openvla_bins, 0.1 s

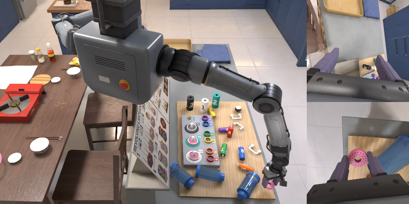R 579 406 1390, 3 76 65, -98 16 -14, 48. L -74 -423 1796, 56 34 76, 82 -12 -56, 94. Base. Camera 1304, -2 -76 -65

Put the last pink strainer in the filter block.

121 111 123 129 132 131 114 128 128 128 128 128 128 255 128 128 128
